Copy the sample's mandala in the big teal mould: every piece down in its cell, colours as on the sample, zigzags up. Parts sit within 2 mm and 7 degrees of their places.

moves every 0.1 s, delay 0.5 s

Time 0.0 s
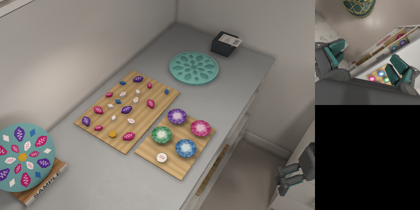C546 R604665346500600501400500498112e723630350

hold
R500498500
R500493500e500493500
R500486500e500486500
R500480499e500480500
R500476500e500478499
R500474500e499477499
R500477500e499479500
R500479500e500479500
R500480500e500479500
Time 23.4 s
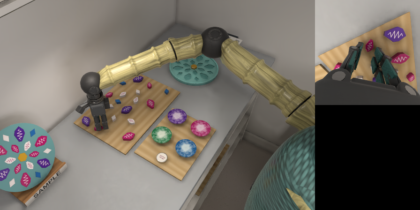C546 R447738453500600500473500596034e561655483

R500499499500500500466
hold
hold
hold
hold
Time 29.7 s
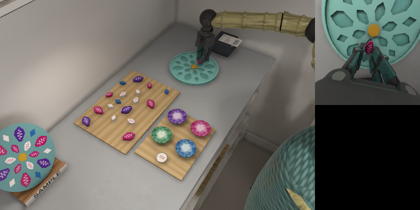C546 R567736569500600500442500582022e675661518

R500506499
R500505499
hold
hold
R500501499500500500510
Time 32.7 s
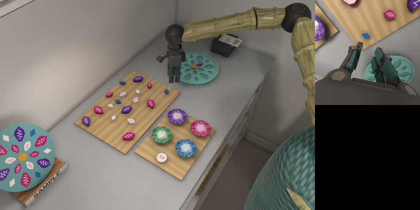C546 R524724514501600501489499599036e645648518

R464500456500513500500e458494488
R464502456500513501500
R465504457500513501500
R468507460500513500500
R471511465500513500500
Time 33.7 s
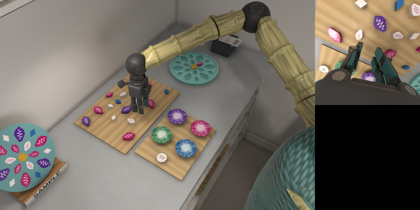C546 R487726467501600500539499592036e600640505

hold
hold
hold
hold
hold
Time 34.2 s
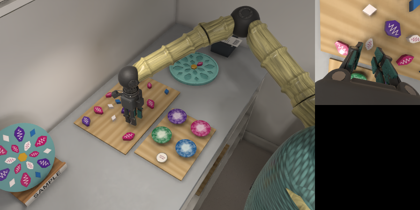C546 R482734460501600500549499587036e590643501

R501500500
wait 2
R500500500
hold
R500501500
R499505500
R499510500500499500500
R499512500
R500511500
R500508500
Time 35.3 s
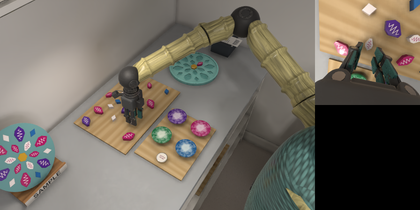C546 R482735461500600500549499587036e590643501

R500504500
hold
R500500499500500500465
hold
hold
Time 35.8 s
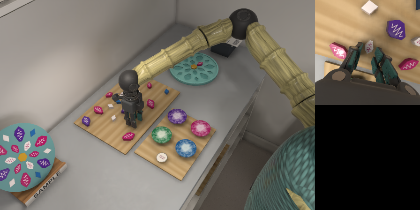C546 R482740461501600500548499588036e589646501

hold
R500499500
R500496500
R500491500e502499501
R500486500
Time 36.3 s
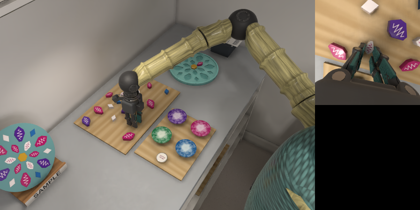C546 R482741461501600500548500588023e588646501

R500484500
R500489500
R500496499
hold
hold
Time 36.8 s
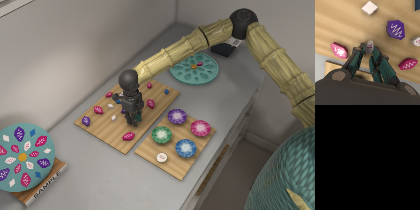C546 R482738461500600500548500588022e589645502

R501494501
R503487503
R510481510
R518479518500499500500
R527482529
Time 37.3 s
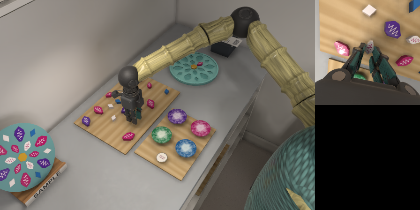C546 R482734461501600500548500588022e590643501

R534488536500499500500
R538492539500499500500
R539495539e546505516
R539498539500499499500
R538500540
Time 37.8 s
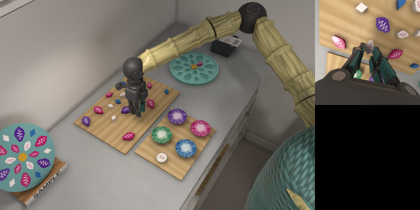C546 R488726467500600500547500588022e596640504

R538500540500499500500
R538499539
R539499540500499499500
R539500540500499499500
R538500540e542512504
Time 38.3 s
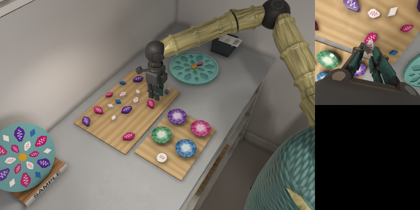C546 R510724491500600500546500589022e625641514

R538499539501499500500
R538500539
R538499539
R538500539500499499500
R538501539
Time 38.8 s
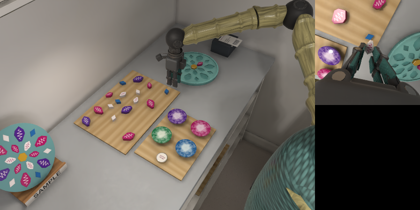C546 R528724511500600500545500590022e644644517

R538502539500499500500
R537505538
R534510535501499500500e525514497
R529516530
R520520521
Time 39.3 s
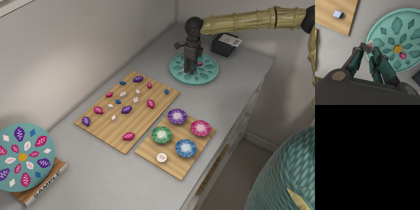C546 R549724533500600500543500590022e665649517

R512521512
R505517505
R502512501
R500506499500499500500
hold
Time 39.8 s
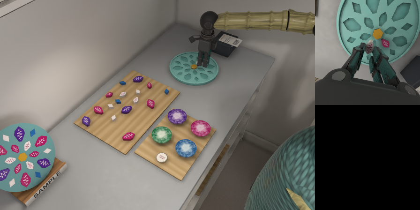C546 R567729552500600500542500591022e680655516

hold
hold
hold
hold
R499499499
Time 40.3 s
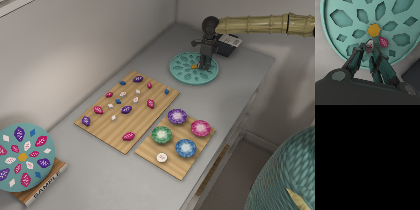C546 R569736554500600500541500591022e681658516

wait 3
R500504500
R501508500
R501510499
R500508499
R500506499
R500504499
R500502499
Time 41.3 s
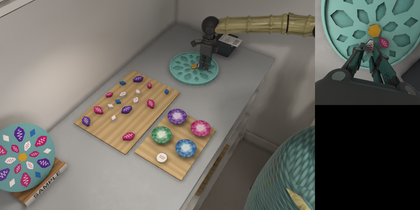C546 R569737554500600500541500591022e681658516

hold
hold
R499500500500500500510
R499500500500500500506
hold
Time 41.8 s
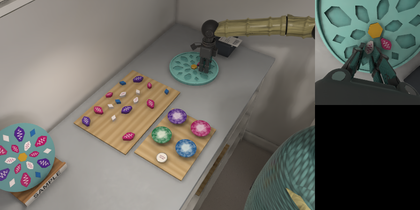C546 R569741554500600500541500591022e681659516

R500499499
R500496499
R500490499
R497481498
R492471495
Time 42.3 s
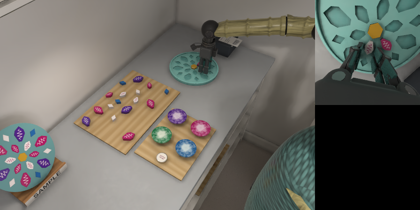C546 R569742554500600500541500591031e681659516

R481467489
R467470482
R457479477500501499500e466487505
R452486474e461488505
R451493473e458489504
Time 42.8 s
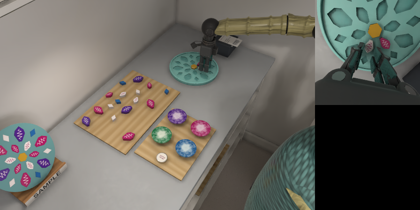C546 R569738554500600500541500591029e681658516

R450497473e456491503
R450499473500501500500
R450500473
R451500472
R450500472
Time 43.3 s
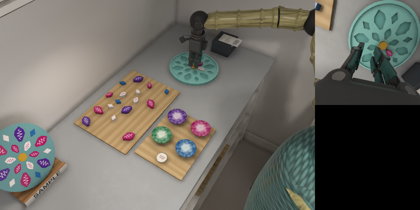C546 R549724542500600500542500591029e663650518

R450499473500501501500
R450499473
R451500473e453500492
R451501473e452502490
R450500473501501500500e451501487
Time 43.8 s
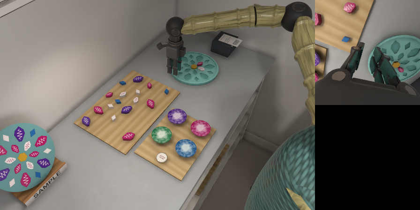C546 R522724527501600500543500590029e637645517

R450500473
R451501472
R451503473500501501500
R453506475
R457510477
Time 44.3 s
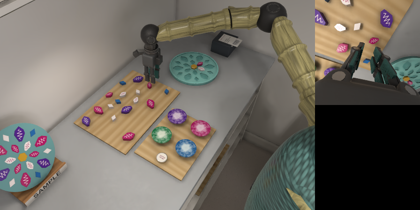C546 R498724514501600500544500590029e616645513

R465513481
R476518487
R487518494
R495515498
R500509499
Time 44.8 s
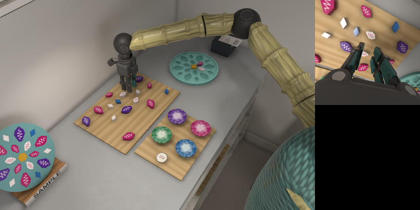C546 R472725499501600500545500589029e590647502

hold
hold
hold
R500500500500501500500
hold
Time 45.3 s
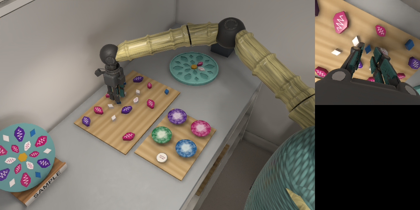C546 R460734493501600500545500589029e578652496

R499505501500499500500
R499510502500497500500
R500512502
R500511501
R500507500
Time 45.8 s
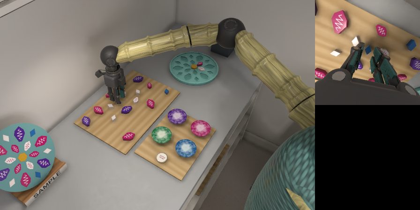C546 R460735492500600500546500589029e578652497

R500504499
R500502500
hold
hold
R500499499500500500472
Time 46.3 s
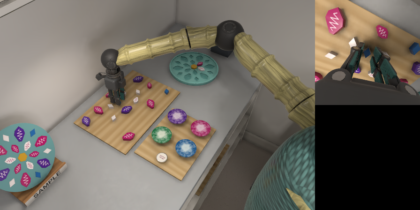C546 R460740493500600500544500590029e577655497

hold
hold
hold
R500499500
R500496500
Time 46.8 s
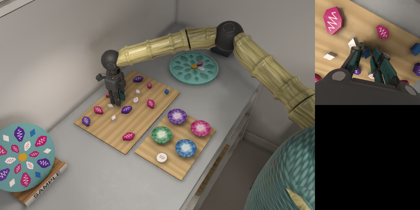C546 R460741493500600500544500590029e577656497

R500492500
R500486500
R500483499
R500489499
R500496500
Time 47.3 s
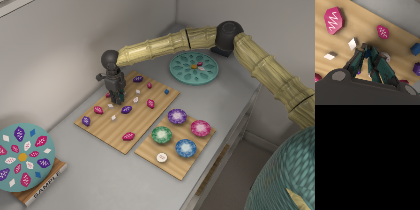C546 R460740493500600500544500590014e577656497

hold
hold
R501494500
R504487501
R514481506
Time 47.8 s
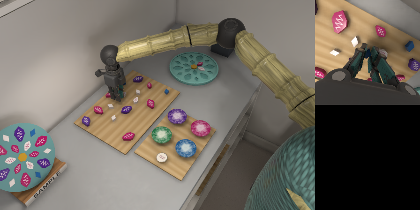C546 R460734493500600500544500590014e578653497

R525479511
R537482518500499500500
R546487522
R551493523
R551496523
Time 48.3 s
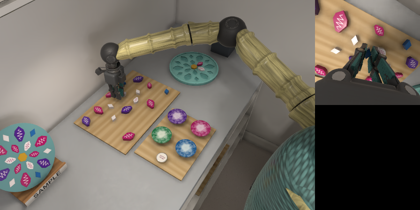C546 R463730494500600500544500590014e581650498

R551499524e550501518
R552499525
R552500524
R551500524
R551500523
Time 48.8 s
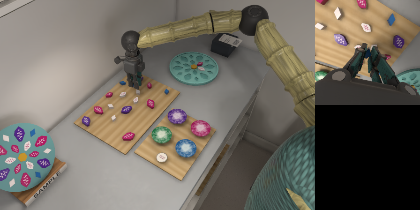C546 R486724506499600501543500590014e605644508

R551499523
R551500524
R551499524
R552499524e550511502
R551499523e549512500
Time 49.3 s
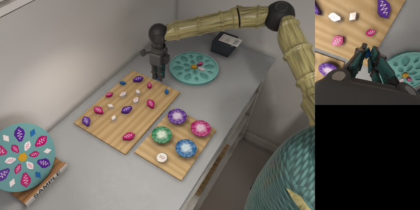C546 R511724518500600501543500590014e627644515

R551500524
R551500524500499500500
R551502523
R549505523
R545511521
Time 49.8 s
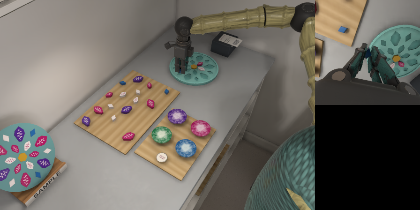C546 R539723532500600500543500590014e654647518

R539516518
R528520513500500499500
R516522507
R506519503
R502512500
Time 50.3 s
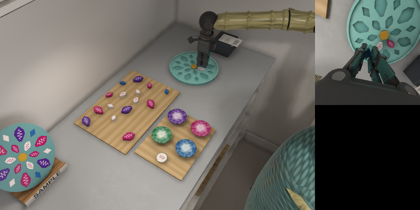C546 R566725545499600500542500591014e680654516

R501505499
R500501499
hold
hold
R499504499
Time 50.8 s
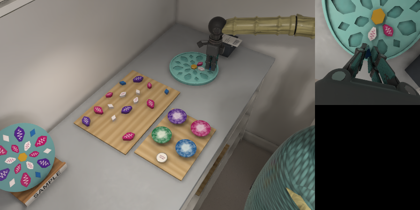C546 R576736551500600500542500591014e689659514

R499508498
R499509499
R499507499
R500506499
R500505499
R500504499
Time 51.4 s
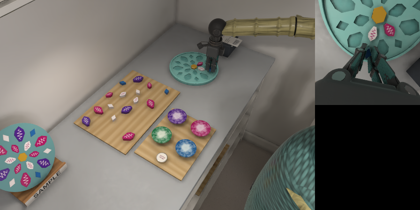C546 R576738551500600500542500591014e689660514

hold
hold
R500500500500500500510
R500500500500500500505
hold
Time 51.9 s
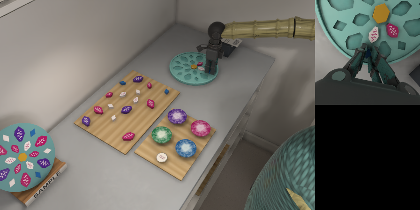C546 R576742550500600500542500591014e689660514

hold
R499496499
R499490499
R496480497
R492470495e497494500
R480467490e489490502
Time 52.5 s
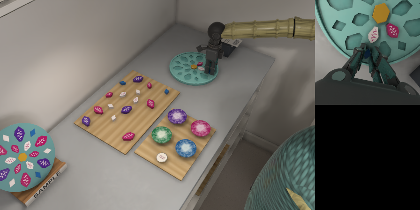C546 R576742551500600500542500591019e689661514

R466470483e475485505
R455477477500500500508e464482507
R450486474e458483507
R449494473e454487507
R449498474
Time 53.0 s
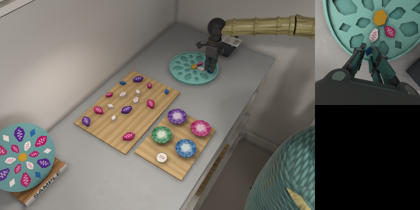C546 R575734550500600500542500591019e688659514

R449499474500500500500
R449499473
R449500473
R448500473
R449500474e451497497
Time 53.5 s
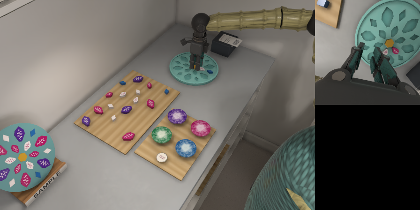C546 R552724537500600500542500591027e670651517

R449500474
R449500474
R449499474
R449500473
R449500473500501501500
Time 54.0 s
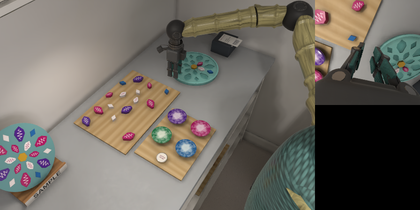C546 R522724521501600500542500591027e637645517

R449500474
R448500474
R449501474501500500500e451508481
R449502474e451508478
R451506475
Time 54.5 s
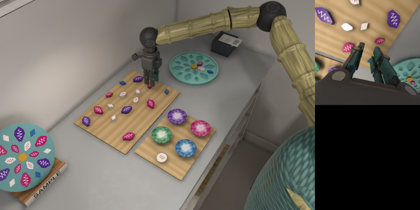C546 R497724508501600500542500591027e615644512

R455509477
R464514482
R475518488
R485518493
R494515497
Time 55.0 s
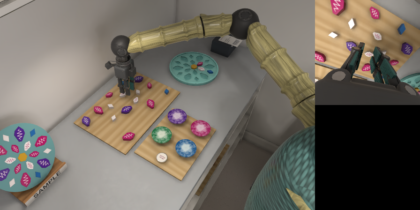C546 R470724494501600500543500590027e587646501

R499509500
hold
hold
hold
hold
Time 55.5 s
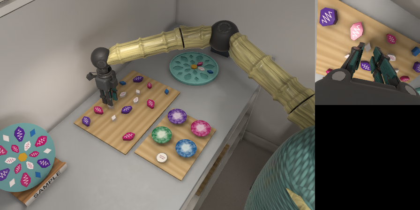C546 R452733484501600500543499590027e570653491

hold
R501500501
hold
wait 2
R500506500
R500512501
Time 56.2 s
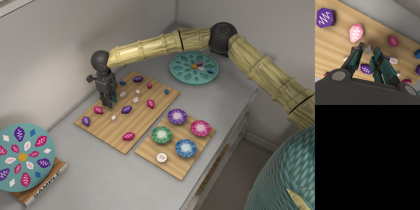C546 R452734484500600500543499590027e570653491

R500513501500501500500
R500510500
R500506499
R500504499
hold
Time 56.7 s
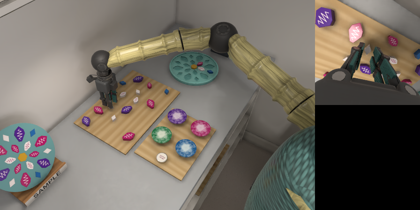C546 R452735485500600500543499590027e570654491

hold
R500499500500500500473
hold
hold
hold
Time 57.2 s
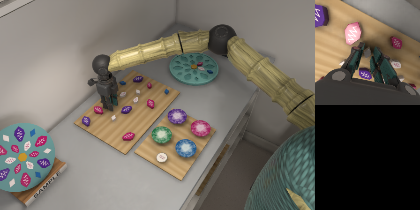C546 R452740485500600500544499590027e569656491

hold
hold
hold
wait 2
R500497500
R500492500
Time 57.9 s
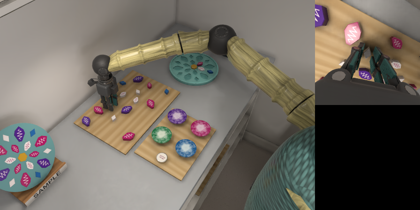C546 R452740485500600500544500590015e569656491

R500486499
R500483499
R500488500
hold
hold
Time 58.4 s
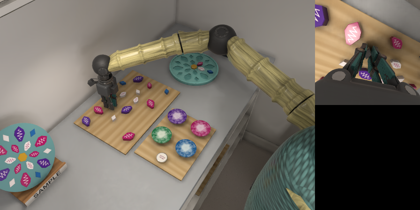C546 R452740485500600500544499590014e569656491

hold
R501494500500498500500
R504487502500495500500
R512481508500493500500
R521479515500492500500
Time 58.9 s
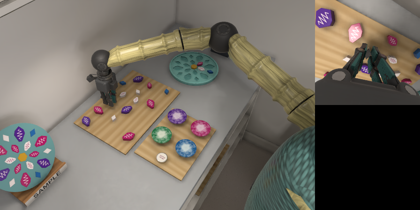C546 R452734485500600500544500590014e570653491

R532481523499491500500
R540486528499490500500
R545492531499490500500
R546495532500490500500
R545498531500491499500
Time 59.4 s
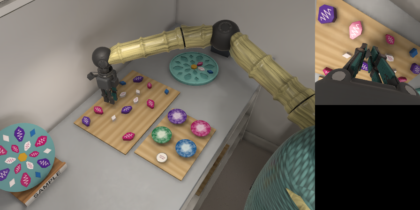C546 R456729488500600501537499593014e576649494

R545499531500491499500
R546500532500491499500
R546500532500490500500
R546500532499490500500
R546499531499490499500e544507512
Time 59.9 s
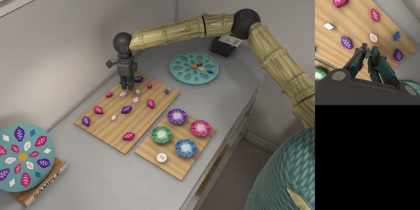C546 R475724502499600500521500598014e594647505

R545499531500491499500
R544499531500491500500
R545499532500490500500
R545499531500490499500
R545500531500491499500
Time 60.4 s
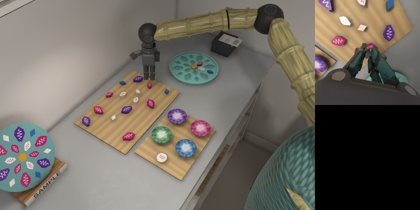C546 R500724520499600500503500600014e619647514

R545500531500491500500
R545499531500491500500
R546499531500491500500e537511500
R545499532501490499500
R545501531501490499500
